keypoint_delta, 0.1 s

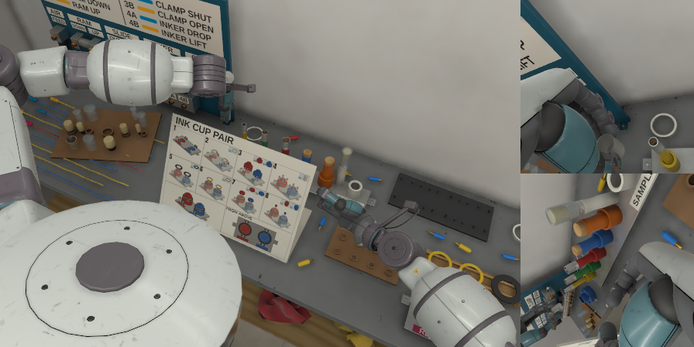R 146 870 610, -82 -26 51, 4 86 50, 11, tips 24 36 133, 26 80 136, 9 55 93. L -94 862 884, 0 100 1, 1 1 -100, 20, tips 22 -38 153, 34 -78 155, 9 -79 154. Base. Camera 1059, 0 80 61, 100 -1 0

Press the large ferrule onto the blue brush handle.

R500499500500505503500497498t500501500i500500500m500500500 L554490490498500515502500485t501491497i499505499m500504498 B500500500
